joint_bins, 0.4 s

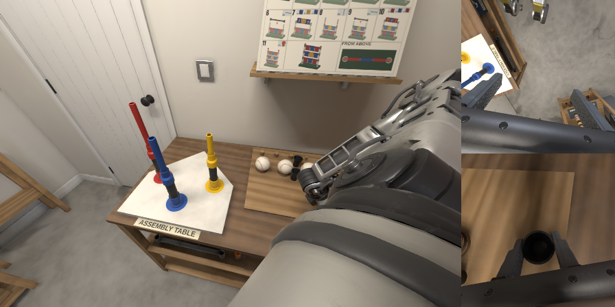R joints 23 99 -87 120 -137 71 172, 86 -544 69, -35 -52 -78, -83 55 0, 43. L joints 160 41 -112 101 -35 107 -122, 292 177 570, 0 0 -100, 0 100 0, 110. Torso joints 485. Base. Head -43 40. Camera 102 -58 587, 56 -52 -64, -68 -73 0

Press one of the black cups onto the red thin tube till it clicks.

143 147 125 144 135 133 117 78 128 128 128 128 128 128 128 255 128 128 128 128 128 128
